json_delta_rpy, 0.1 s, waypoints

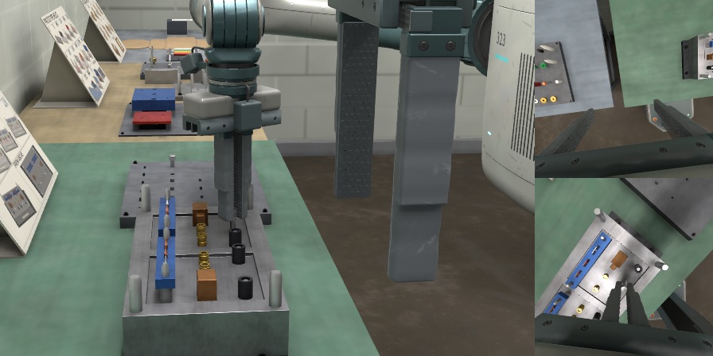R 489 -73 78, 0 0 -100, -87 -49 0, 12. L 446 504 278, 0 0 -100, 0 -100 0, 128. Base. Camera 570 937 435, -12 -95 -29, -99 12 1

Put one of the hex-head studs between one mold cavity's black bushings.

{"right": {"position": {"x": 0.2, "y": -0.2, "z": -12.8}, "rotation": {"roll": -0.1, "pitch": 0.2, "yaw": 0.2}, "grip": 0.00}, "left": {"position": {"x": 0.1, "y": 0.3, "z": -0.2}, "rotation": {"roll": 0.1, "pitch": -0.1, "yaw": 0.0}}, "base": {"forward": 0.1, "left": 0.5, "turn_left": 0.0}}
